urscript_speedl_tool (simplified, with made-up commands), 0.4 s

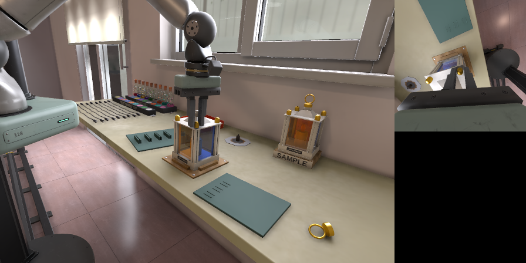R 5 163 545, 1 100 0, -88 1 -48, 19. Base. Camera 1052, 2 33 94, 100 -5 0

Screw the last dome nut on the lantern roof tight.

speedl(in_tool([0.000, -0.001, 0.001, -0.02, 0.01, -2.08]), a=5)
rq_move(212)
set_base([0.000, 0.000, 0.000])
